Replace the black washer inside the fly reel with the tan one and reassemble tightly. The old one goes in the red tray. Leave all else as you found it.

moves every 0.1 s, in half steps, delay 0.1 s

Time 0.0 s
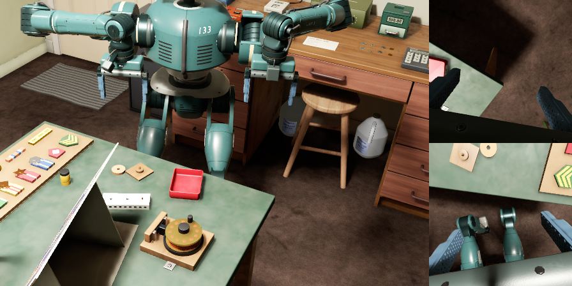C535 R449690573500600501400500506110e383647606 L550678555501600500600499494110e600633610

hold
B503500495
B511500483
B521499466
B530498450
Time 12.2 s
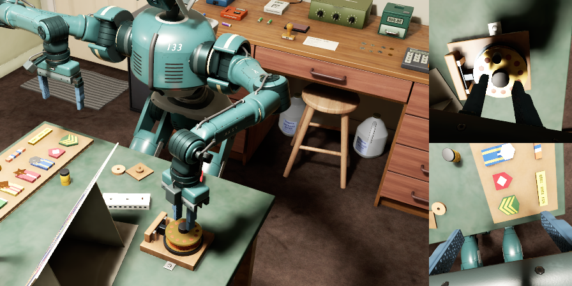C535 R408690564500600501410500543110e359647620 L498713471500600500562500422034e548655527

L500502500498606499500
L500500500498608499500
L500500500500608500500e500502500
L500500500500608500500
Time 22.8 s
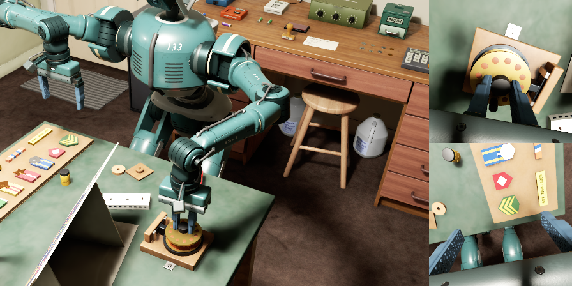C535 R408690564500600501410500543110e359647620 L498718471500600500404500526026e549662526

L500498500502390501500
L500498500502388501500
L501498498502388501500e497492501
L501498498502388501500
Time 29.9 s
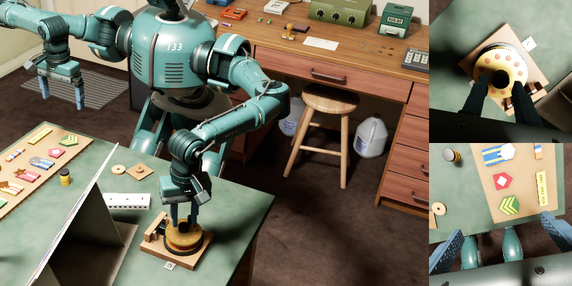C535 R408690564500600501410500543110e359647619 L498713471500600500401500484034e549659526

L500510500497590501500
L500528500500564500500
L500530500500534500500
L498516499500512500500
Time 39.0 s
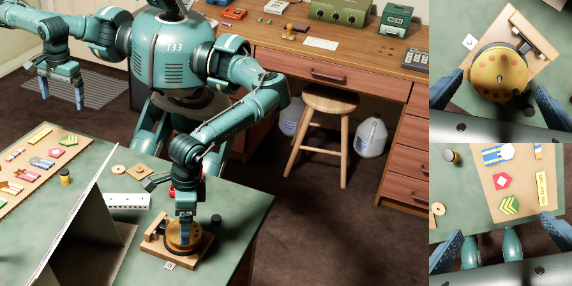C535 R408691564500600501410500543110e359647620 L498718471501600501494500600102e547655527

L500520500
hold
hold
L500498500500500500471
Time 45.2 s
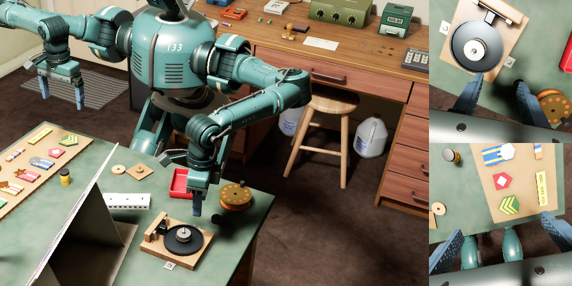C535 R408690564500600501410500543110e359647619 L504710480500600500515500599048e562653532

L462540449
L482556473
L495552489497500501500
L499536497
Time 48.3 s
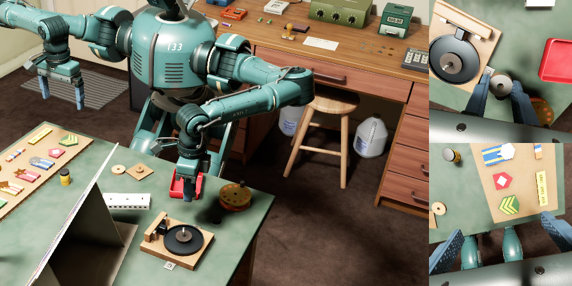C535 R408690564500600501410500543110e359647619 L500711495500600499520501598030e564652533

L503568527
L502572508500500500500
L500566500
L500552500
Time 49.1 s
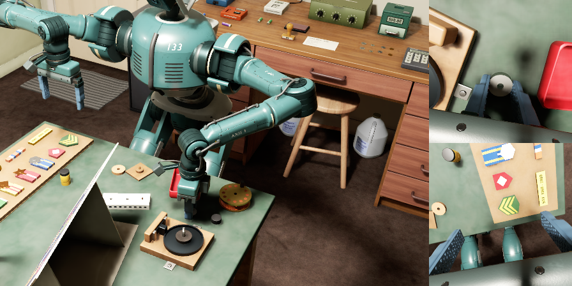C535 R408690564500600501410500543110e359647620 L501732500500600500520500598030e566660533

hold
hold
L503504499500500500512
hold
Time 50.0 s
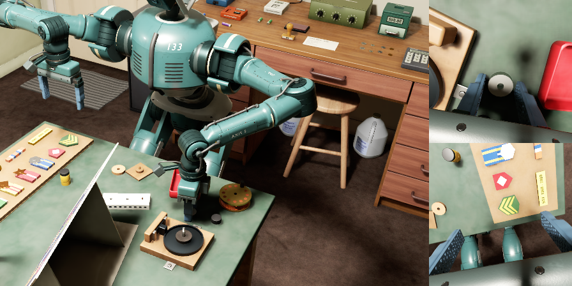C535 R408690564500600501410500543110e359647620 L501733500500600500520500598042e566660533

L498470499500500500512
L500450500
L502438501
L499430502
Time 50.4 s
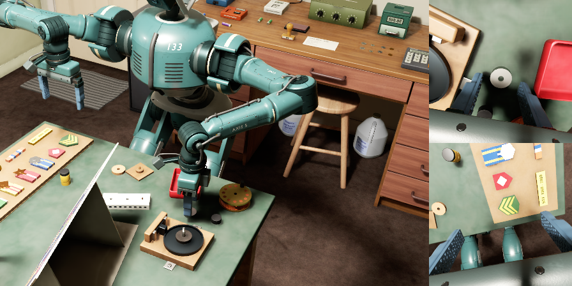C535 R408690564500600501410500543110e359647620 L501727500500600500520500598051e567658534

L499430494e498474506
L496442471500498500500e484474499
L494460442500496500500e469482488
L490480416500494500500e450490478
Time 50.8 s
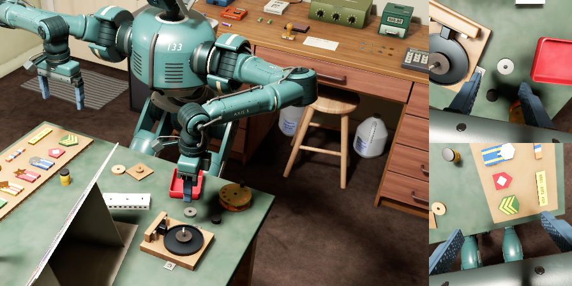C535 R408690564500600501410500543110e359647620 L500713498500600500519500598054e566653535

L489496400500494500500
L489514400500494500500
L490528413498494499500
L494550445498496499500
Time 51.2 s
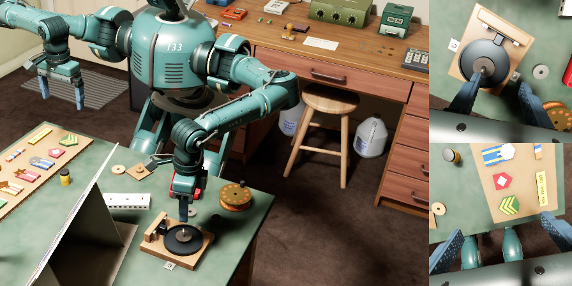C535 R408690564500600501410500543110e359647620 L498712476500600501514499599054e554653529

L497564473
L501558491
L499540497e498508499
L500520500e500502500
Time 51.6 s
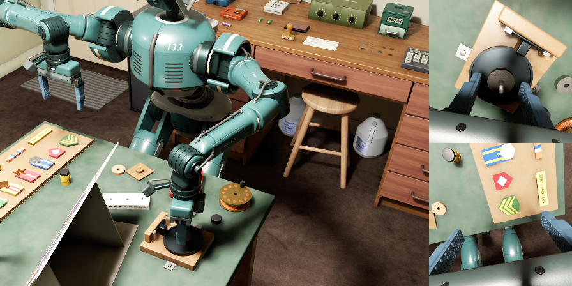C535 R408690564500600501410500543110e359647620 L498722471500600501513499599054e548659526

hold
hold
L500500500500500500475
hold
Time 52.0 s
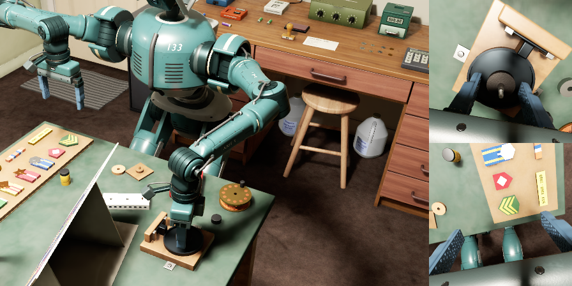C535 R408690564500600501410500543110e359647620 L498725471500600500513500599054e548659526

hold
hold
hold
hold
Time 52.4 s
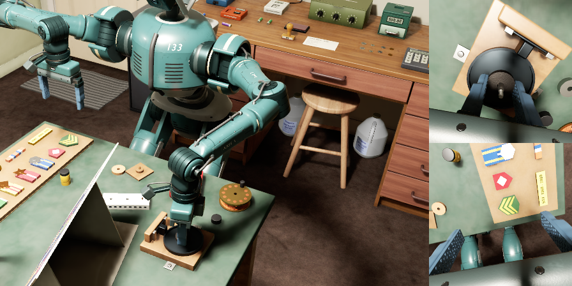C535 R408690564500600501410500543110e359647620 L498725471500600500513500599035e548659526

L500500500500500500493
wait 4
L500490500
L500476500
L500460500
L501452503
L500452507
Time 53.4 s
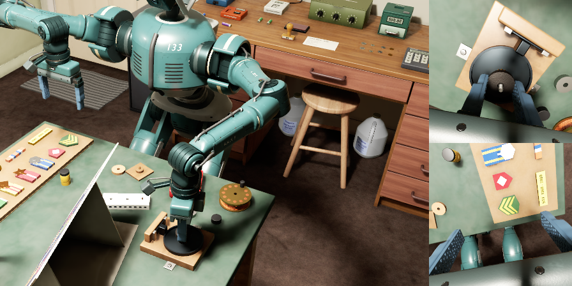C535 R408690564500600501410500543110e359647620 L498720471500600500513500599035e548657526

L502456518
L501472544500498500500
L501486569500496500500e547482520
L502496589e553482525
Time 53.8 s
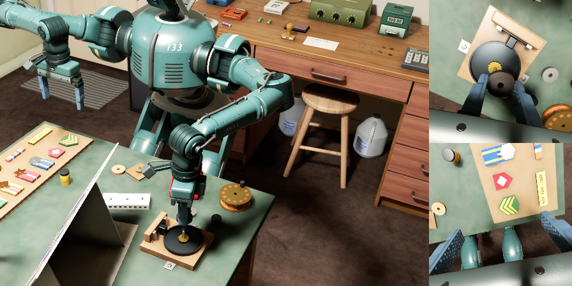C535 R408690564500600501410500543110e359647620 L498711475500600500513500599035e552654528

L502500599502496501500
L502502603
L502502603503496499500
L502500603501496498500
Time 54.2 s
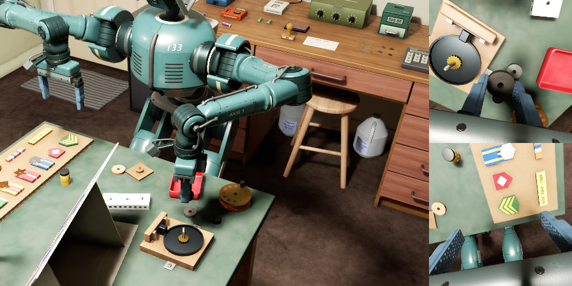C535 R408690564500600501410500543110e359647620 L498711493500600499510501599035e563652533

L502502603501496498500
L503506602503496499500e529498518
L501514593503496499500
L501534566
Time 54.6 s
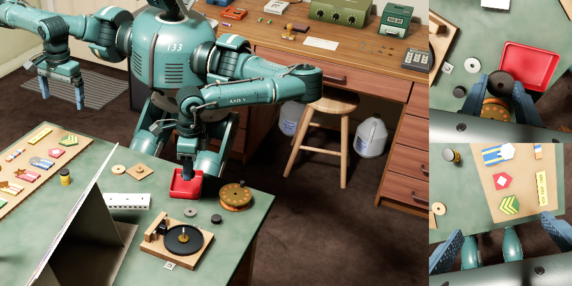C535 R408690564500600501410500543110e359647620 L498711517500600499507501600035e571652538

L501550537
L500548514
L499534504
L500518500
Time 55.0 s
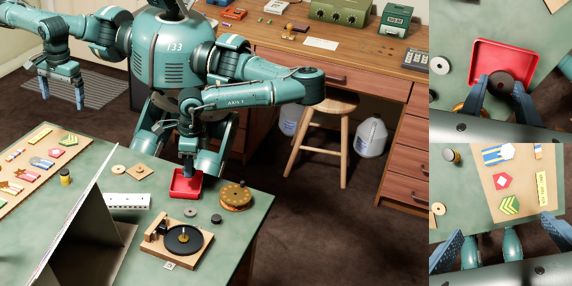C535 R408690564500600501410500543110e359647620 L498719527500600500506500600035e572655538

hold
hold
hold
L500512500e502494501
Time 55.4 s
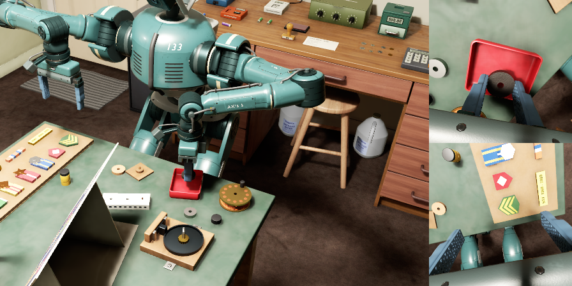C535 R408690564500600501410500543110e359647620 L498722527500600500506500600035e572655537

L500524500e496490499
L500534500e488476499
L498540499e480464498
L498534499e477462498
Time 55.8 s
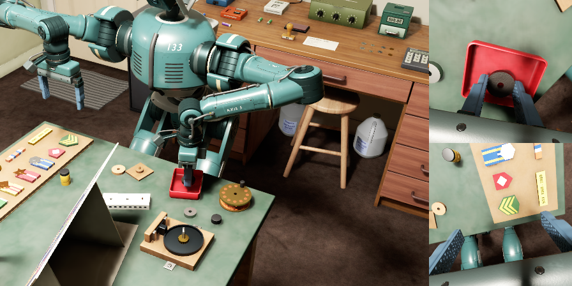C535 R408690564500600501410500543110e359647620 L498728527500600500506500600035e570653537

L501522498499498502500e482468502
Le493486503
L500504500500500500500
hold
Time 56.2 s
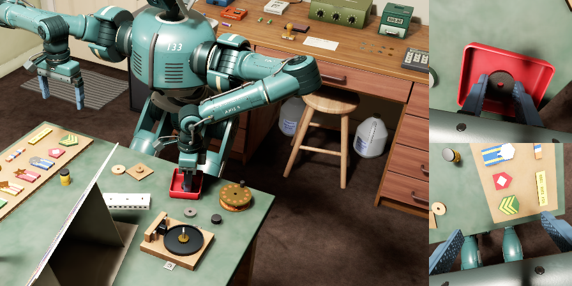C535 R408690564500600501410500543110e359647620 L498731527500600500506500600035e567647537

hold
L500500500
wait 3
L500500500500500500511
hold
hold
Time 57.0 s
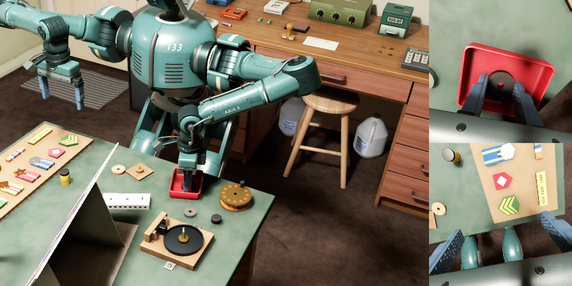C535 R408690564500600501410500543110e359647620 L498731527500600500506500600035e567647537

hold
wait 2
L500490500500502500500
L502478501500506500511e511504505
L501458503500510500500e520512506
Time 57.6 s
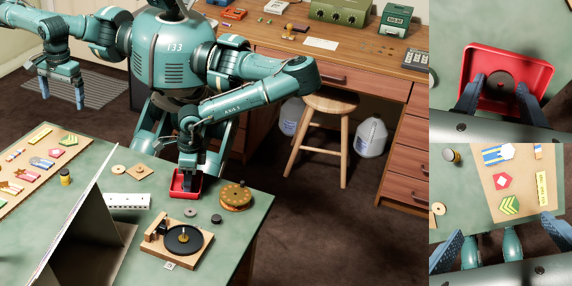C535 R408690564500600501410500543110e359647620 L498731527500600500507500600046e567647537

L499444502500514500500e519508508
L485438504500518500500
L467444509500520500500
L440464520500520500500
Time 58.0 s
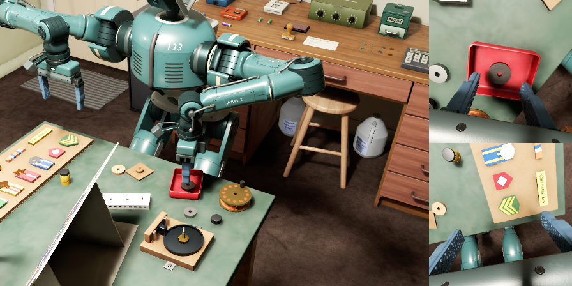C535 R408690564500600501410500543110e359647619 L498721527500600500514500599057e570647539

L417484525500520500500
L405498529500520500500e398468471
L401500531500518500500e394468478
L401500531500518500500e391470485
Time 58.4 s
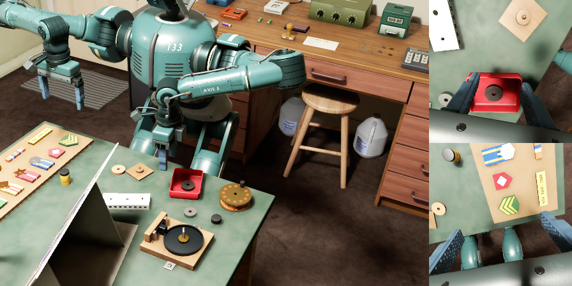C535 R408690564500600501410500543110e359647619 L481715532500600500531500595057e554641534

L399500530500518500500e392480491
L399502530500520500500e397492494
L406506527499520502500e403502499
L426524522499516502500
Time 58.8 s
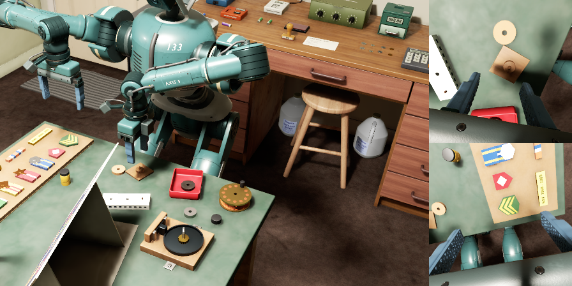C535 R408691564500600501410500543110e359647619 L460715538501600500544500590057e531636531

L451542515499510502500
L475544507502506501500
L492532502
L498516499
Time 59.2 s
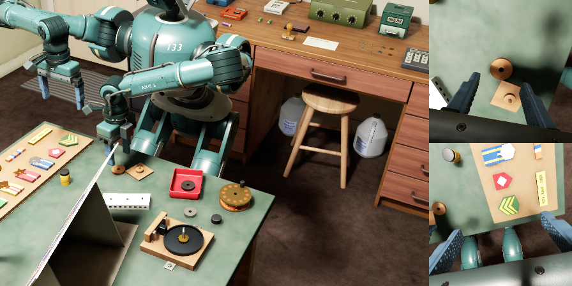C535 R408690564500600501410500543110e359647619 L448722542500600500552500586057e517640530

L501506498
hold
hold
L499506502
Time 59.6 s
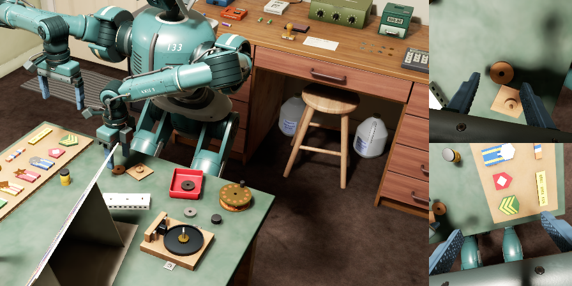C535 R408690564500600501410500543110e359647620 L448724542500600500552500586057e517641530

L498516503
L498528503
L497534501
L499532502
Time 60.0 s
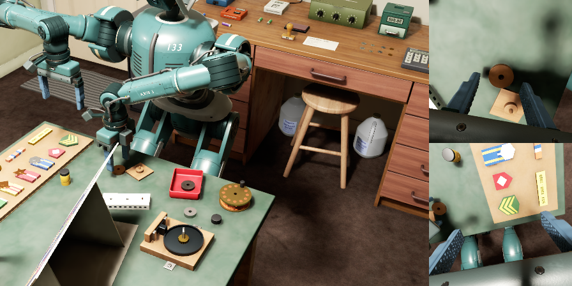C535 R408690564500600501410500543110e359647620 L448726542500600500552500586057e516643530

L499522502
L500512500
hold
hold
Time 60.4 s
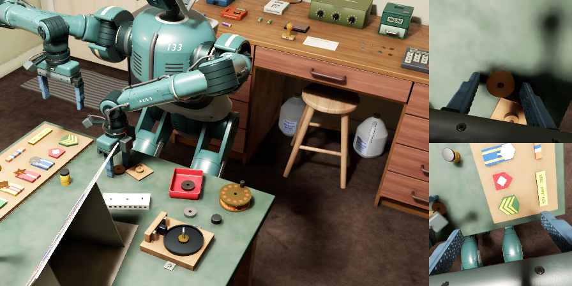C535 R408690564500600501410500543110e359647620 L447732543500600500552500586057e514645529

L500500500498500499472
hold
hold
hold
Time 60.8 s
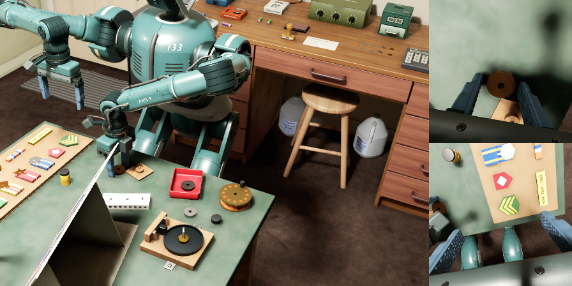C535 R408690564500600501410500543110e359647620 L447733543500600500552500586046e514645529

hold
hold
hold
L500500500500500500493
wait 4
L500486500
L500470500e508480506
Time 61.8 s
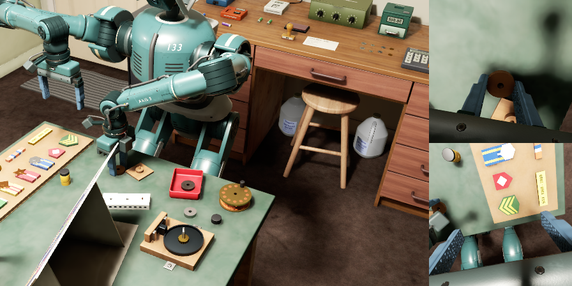C535 R408690564500600501410500543110e359647620 L447732543500600500552500586035e514645529

L500450500e513472509
L502436501502500501500e519468511
L516434494
L534440482500498500500
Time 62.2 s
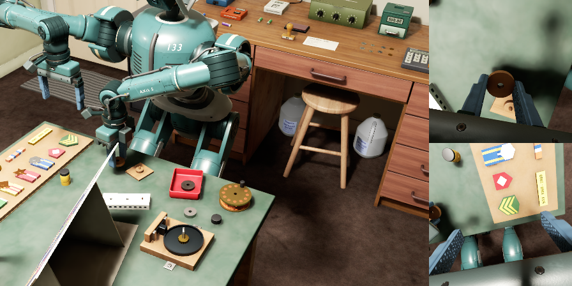C535 R408691564500600501410500543110e359647620 L447723542500600500552500586035e517640531

L562460467500494500500
L585480454500492500500
L597492448500492500500
L598492446501492498500e601508509
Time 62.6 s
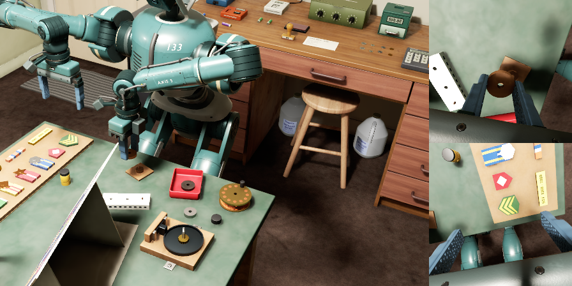C535 R408690564500600501410500543110e359647620 L460714536499600500549501587035e532637531

L598494446501492498500e596510516
L596494442498492499500
L590494436498492499500
L582492428501490498500
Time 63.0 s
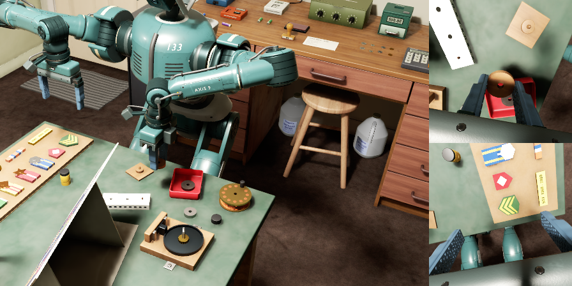C535 R408690564500600501410500543110e359647620 L480712524499600500544501590035e554640534

L568494416501488498500
L556496405500488500500e523514506
L537498397498488499500
L519496392498488499500
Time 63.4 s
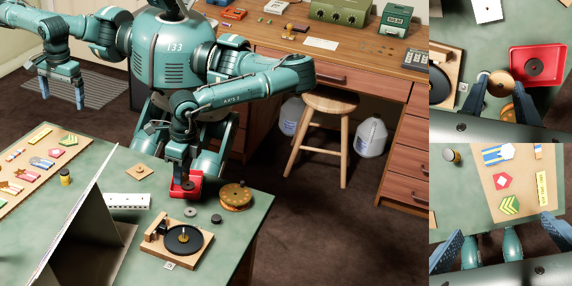C535 R408690564500600501410500543110e359647620 L496711507499600501536500593035e564645536

L504498389498488499500
L499500390497488501500
L495504399497490501500e438508474
L493510412497492501500e438510477
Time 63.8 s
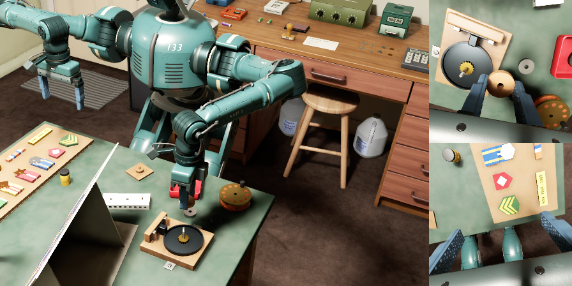C535 R408690564500600501410500543110e359647620 L499711484500600501528499596035e556647532

L494518442497494501500
L495524472
L497516491
L497506498500500500500
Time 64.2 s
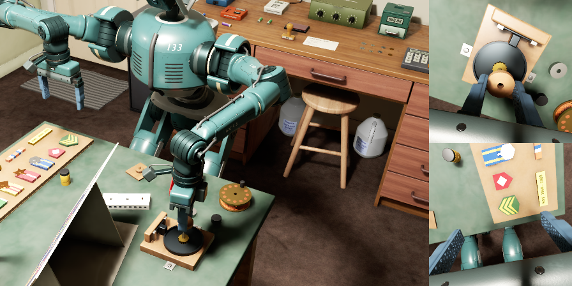C535 R408690564500600501410500543110e359647620 L498715471500600500523500597035e547650528

hold
hold
hold
L497502501
L497506501
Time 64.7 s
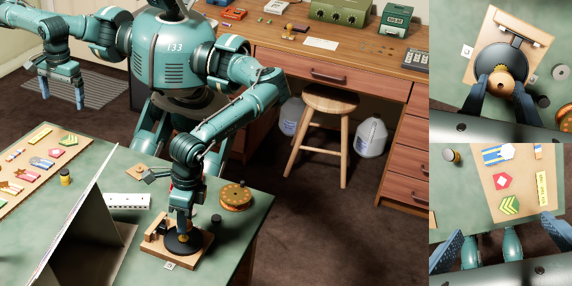C535 R408690564500600501410500543110e359647620 L498715471500600500523500597035e547651528

L499510502
L499512502
L500512500
L500510500
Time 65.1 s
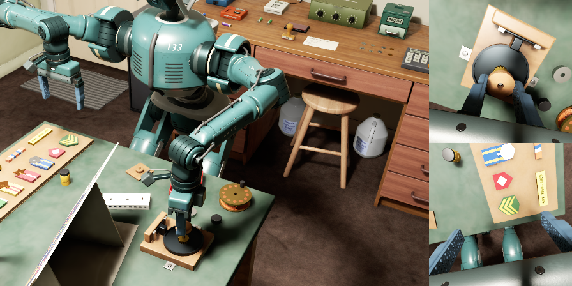C535 R408690564500600501410500543110e359647620 L498717471500600500523500597035e547651527

L500510500
L500512500
L500512500
L500512500
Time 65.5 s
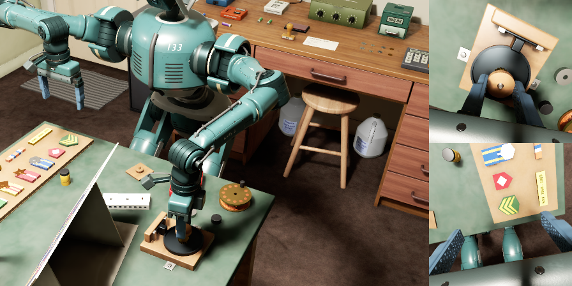C535 R408690564500600501410500543110e359647620 L497720471500600500523500597035e546652527

L500512500
L501512498
L501510498
L500510500
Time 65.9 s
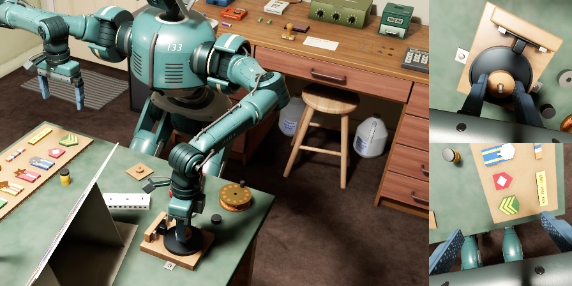C535 R408690564500600501410500543110e359647620 L498722471500600500523500597035e546654527

L500512500
L500512500
L500512500
L500510500
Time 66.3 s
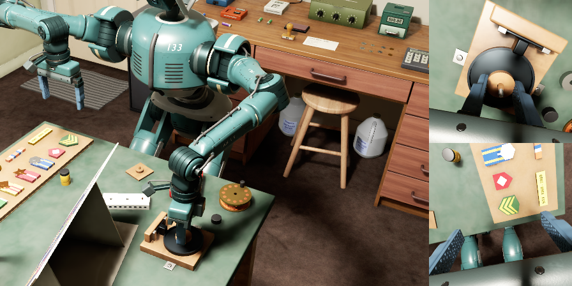C535 R408690564500600501410500543110e359647620 L498725471500600500523500597035e546655526

L500506500
hold
hold
L500500500
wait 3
L500500500500500500513
